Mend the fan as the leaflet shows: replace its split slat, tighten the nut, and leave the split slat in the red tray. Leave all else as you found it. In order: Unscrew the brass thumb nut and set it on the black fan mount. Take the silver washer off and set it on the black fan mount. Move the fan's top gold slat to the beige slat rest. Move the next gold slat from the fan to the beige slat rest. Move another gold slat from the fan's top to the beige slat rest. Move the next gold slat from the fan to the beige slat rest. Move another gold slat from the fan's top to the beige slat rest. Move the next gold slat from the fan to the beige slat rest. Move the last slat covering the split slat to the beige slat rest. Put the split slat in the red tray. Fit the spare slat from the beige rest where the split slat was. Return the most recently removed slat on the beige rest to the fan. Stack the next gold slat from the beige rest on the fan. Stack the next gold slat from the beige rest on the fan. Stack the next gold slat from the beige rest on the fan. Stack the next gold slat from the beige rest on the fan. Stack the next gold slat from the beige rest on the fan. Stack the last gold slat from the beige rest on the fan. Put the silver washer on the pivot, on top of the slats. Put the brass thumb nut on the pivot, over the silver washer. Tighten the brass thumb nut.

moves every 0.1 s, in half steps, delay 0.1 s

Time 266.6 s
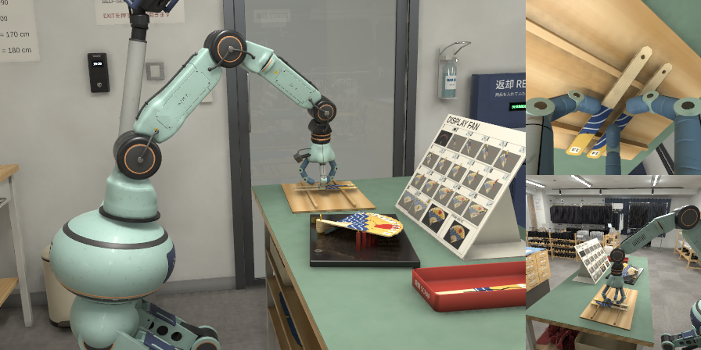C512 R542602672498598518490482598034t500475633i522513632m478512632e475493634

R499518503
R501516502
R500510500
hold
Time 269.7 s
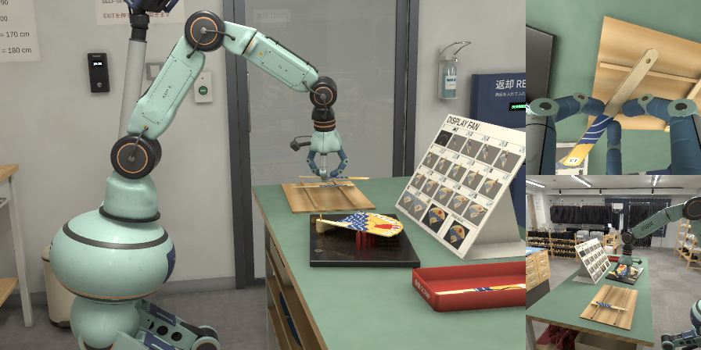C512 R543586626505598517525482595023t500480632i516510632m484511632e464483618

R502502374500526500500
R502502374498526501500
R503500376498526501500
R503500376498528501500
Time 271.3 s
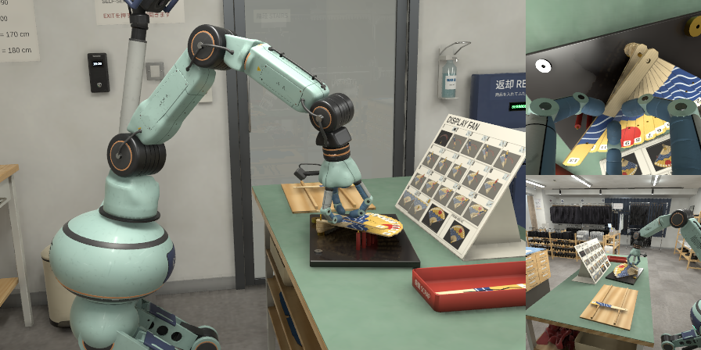C512 R545592551512599512572483568023t500480632i516510632m484510632e472493589

hold
R500504500
R500506500
R500508500
R500506500
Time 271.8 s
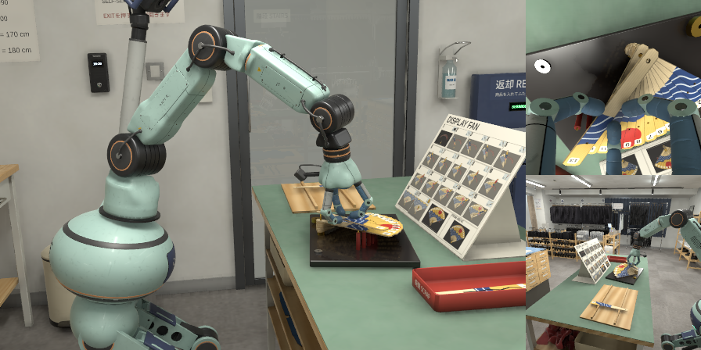C512 R545593551512599512572483568023t500480632i516510632m484510632e473493589

R500504500
hold
hold
hold
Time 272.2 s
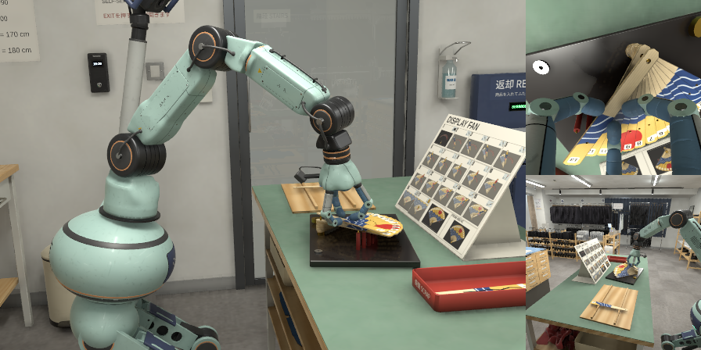C512 R545594551512599512571483568023t500480632i516511632m484510632e473494589

R500502500
R501504502
R501506502
R501506502
R500506500
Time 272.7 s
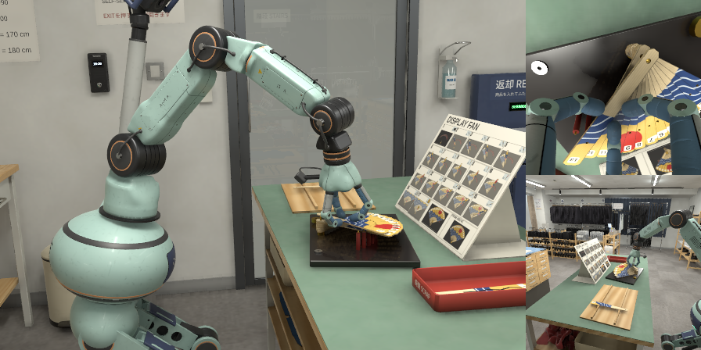C512 R545595552512599512571483568023t500480632i516511632m484510632e473494589

R497506499
R497506499
R500508500
R502508499
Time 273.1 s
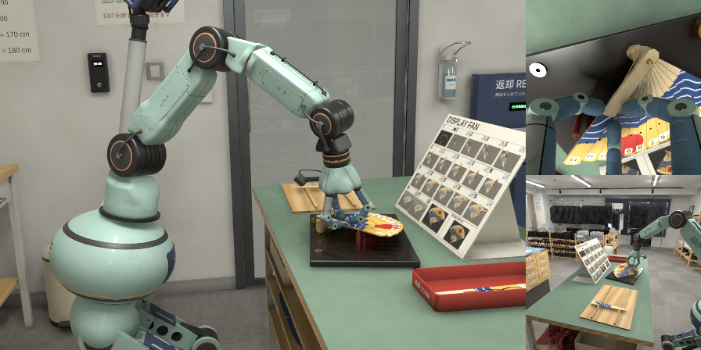C512 R545596552512599512572483568023t500480632i516511632m484510632e474494588

R500506500
hold
hold
hold
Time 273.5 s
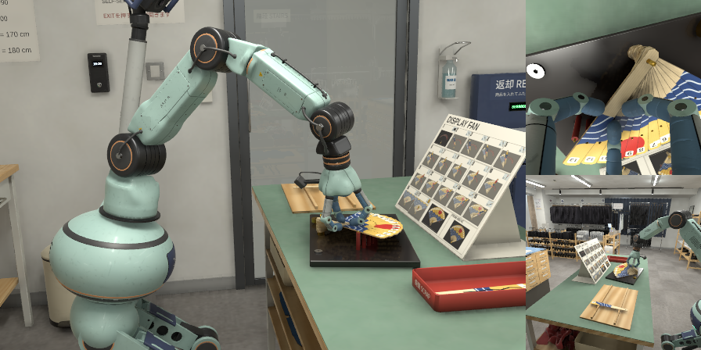C512 R545597552512599512571483568023t500480632i516511632m484510632e474495588

Rt500502500i499498499m501498499
Rt500499500i502499500m499500500
Rt500496500i505501500m496501500
Rt500496500i506502500m494502500
Rt500496501i505502501m494502501
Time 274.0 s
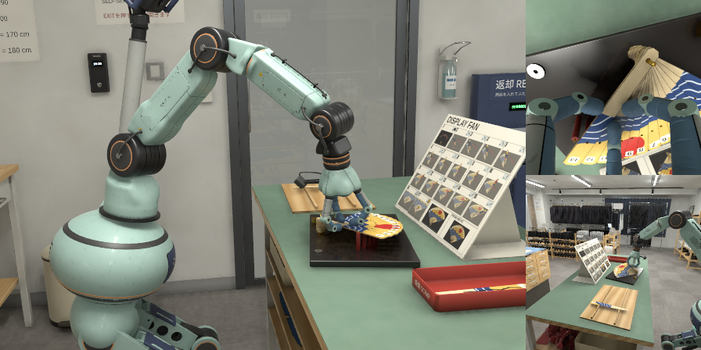C512 R545597552512599512571483568025t500478632i517511632m483511632e474495588

Rm497501501
Rt500499500
hold
R500496500
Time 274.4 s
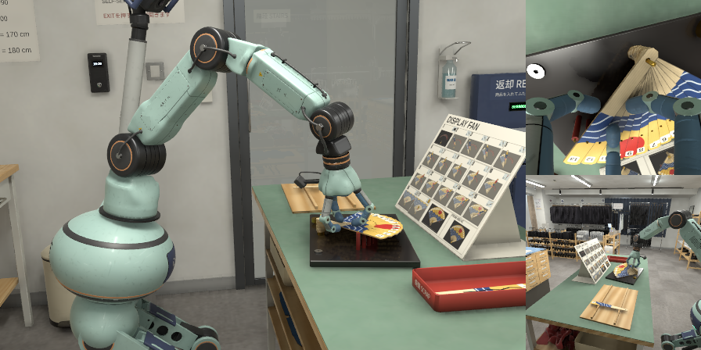C512 R545597552512599512571483568034t500475633i521512632m479512632e474495588

R500488500
R500472511500498500500
R499452532500494500500
R499452564500488500500
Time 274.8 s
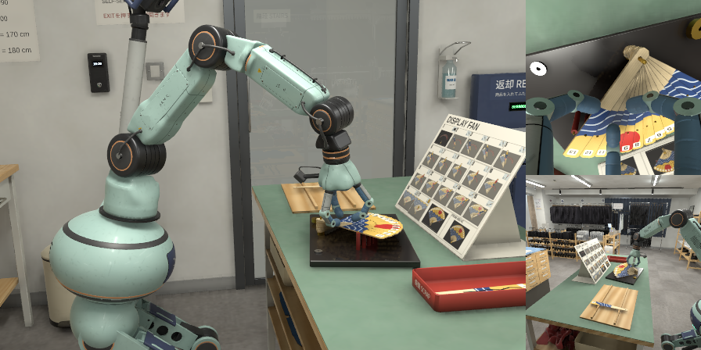C512 R545591555512599512570483569034t500475633i522513633m478512633e471492591

R498470596500480500500
R499488617500476500500
R499496623502474499500
R497498624503474501500
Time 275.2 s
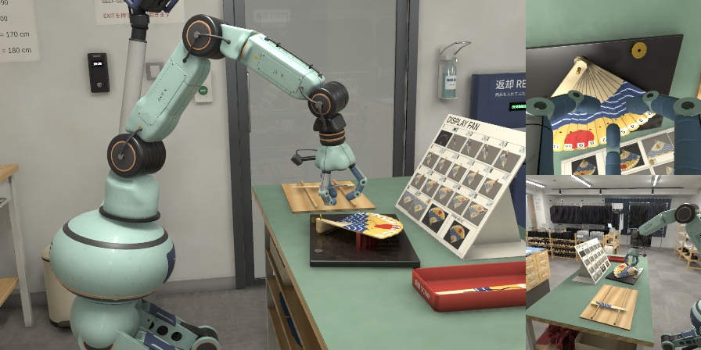C512 R545587579511599514557483580034t500475633i522513633m478512633e467485602

R497500624501474502500
R498500626500474500500
R497500624502474499500
R496500627503474501500
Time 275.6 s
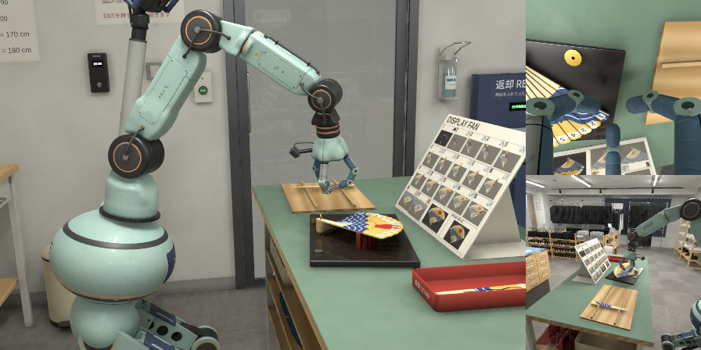C512 R544587606507599515540483590034t500475633i522513633m478512633e464482611

R498500626503474501500
R498500628502474499500
R498500628502474499500
R499500623502474499500
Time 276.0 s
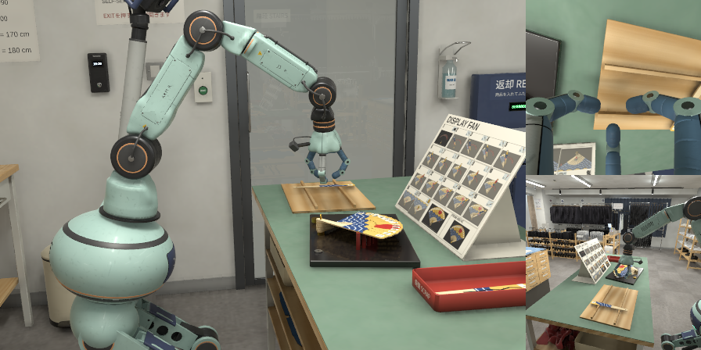C512 R543587631505599516524483596034t500475633i522513633m478512633e464482618

R499500623503474501500
R498500626503474501500
R498500626502474499500
R499508617502476499500
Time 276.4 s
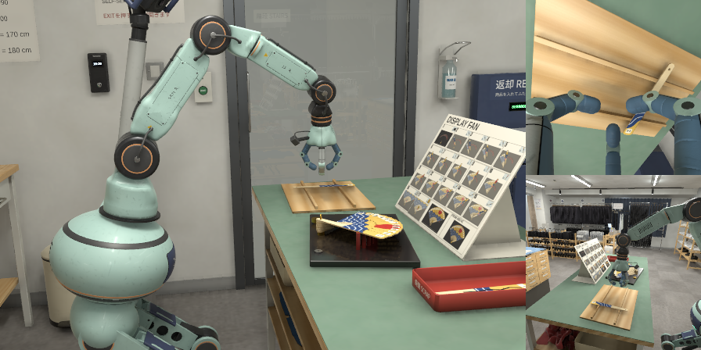C512 R542587658501599517505483598034t500475633i522513633m478512633e466485626

R498524604502480499500
R499540583502484499500
R500556553502488499500
R499560528
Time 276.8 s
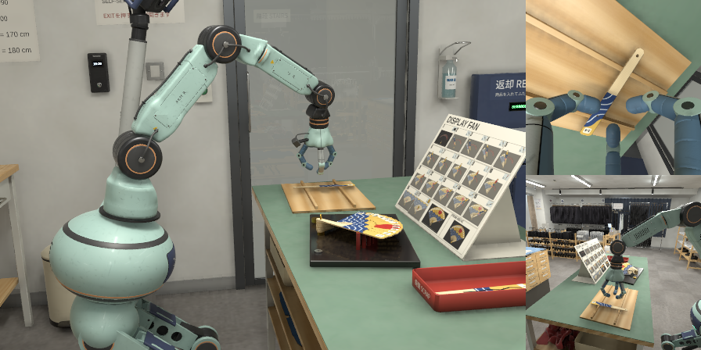C512 R542593679498599517491483598034t500475633i522513633m478512633e471490635

R500550511
R501532502500500500500
R500514500
R500504500
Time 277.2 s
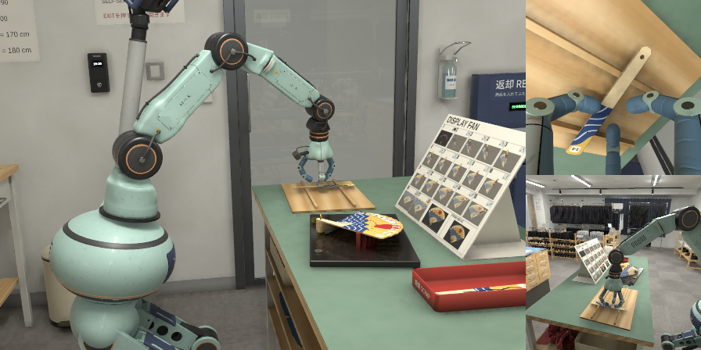C512 R542602681498599517489483598034t500475633i522513633m478512633e476495638

hold
hold
R500506500
R501512502500502500500
R501516502
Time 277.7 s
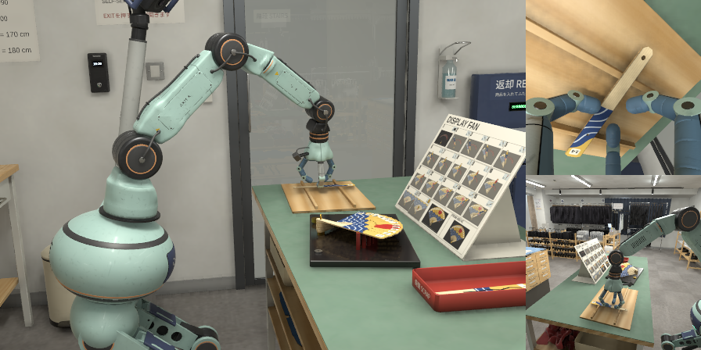C512 R542604681498599517490483598034t500475633i522513633m478512633e476496639

R501516502
R500510500
hold
hold
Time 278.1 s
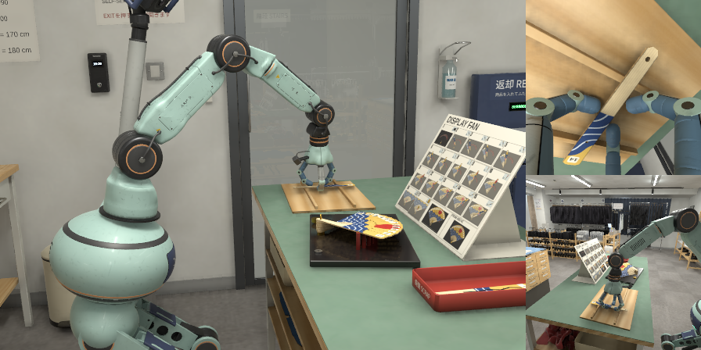C512 R542606682498599517490483598034t500475633i522513633m478512633e477497639

Rt500506500i495497500m505498500
hold
Rm505497500
Rt500499499i499499499m501499499
R500502500t500501498i497498497m503498497
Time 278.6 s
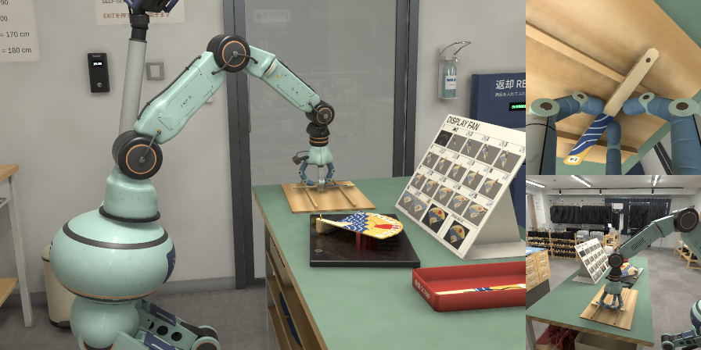C512 R542606682498599517490483598025t500479633i518511633m483511633e477496639

hold
Rt500502499i497498498m503498498
hold
Rm502498499
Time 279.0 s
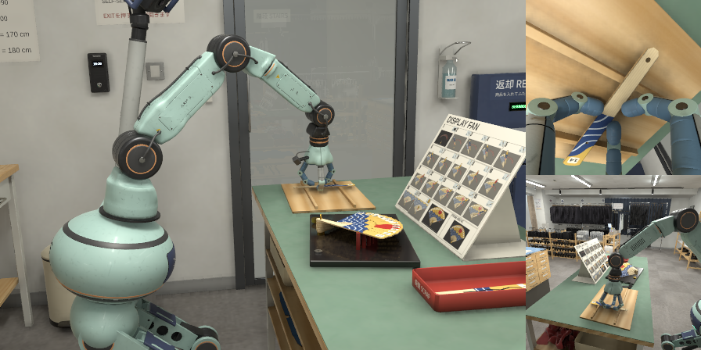C512 R542606681498599517490483598023t500479632i516510631m484510631e477497639

hold
Rt500502499
hold
hold
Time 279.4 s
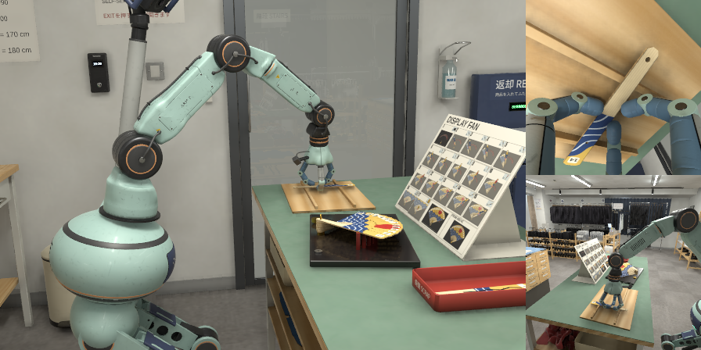C512 R542606682498599517490483598023t500479632i516510631m484510631e477497639

hold
hold
R500488500
R499472498
R499448490500502500500
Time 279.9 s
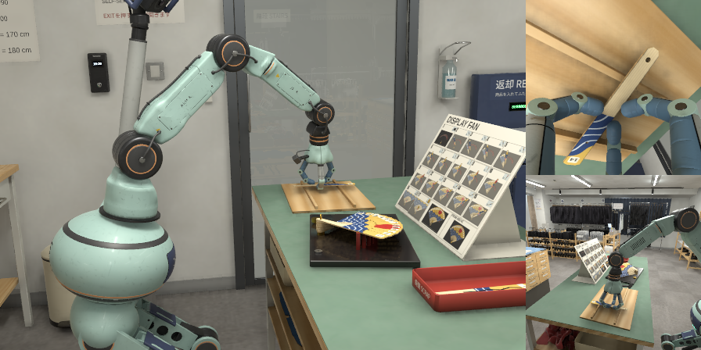C512 R542604681498599517490483598023t500479632i516510631m484510631e477496639

R500430475500506500500
R500432441500514500500
R502444408500520500500
R501462387500526500500
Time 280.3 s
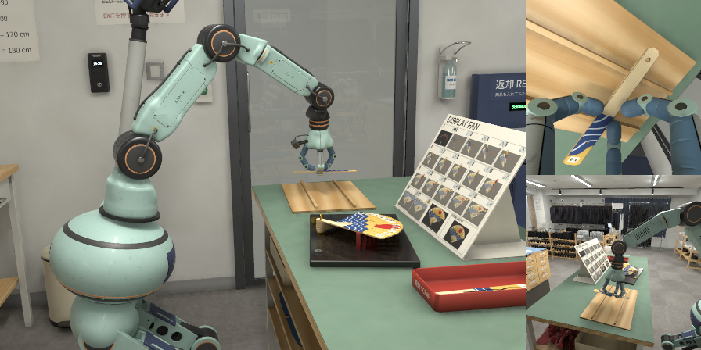C512 R542589669501598517500483598023t500479632i516510631m484510631e469487631

R499480377501528502500
R502492372499530503500
R502498366498532501500
R501502364498530501500
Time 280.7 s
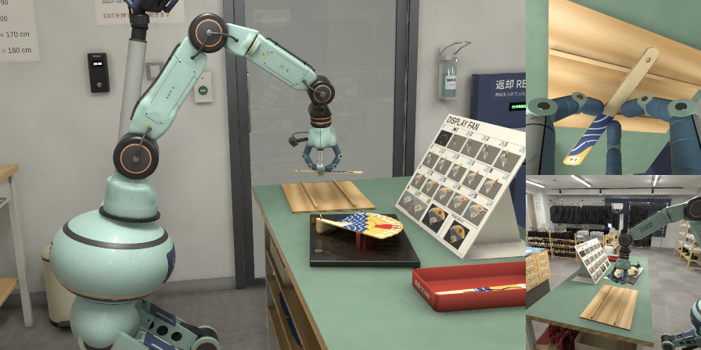C512 R542587641504598517522482596023t500479632i516510631m484510631e464483621

R502500366498530501500
R502500368498532501500
R502502368498532501500
R501502364498530501500
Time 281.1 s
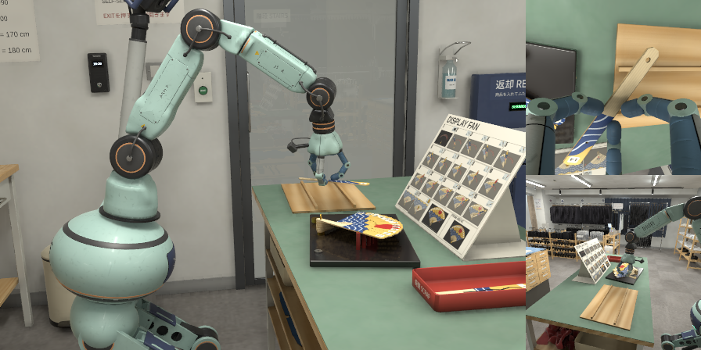C512 R543586615507598516542482589023t500479632i516510631m484510631e463482615

R502500368497530499500
R502500366497532499500
R502500366498532501500
R501500364498530501500
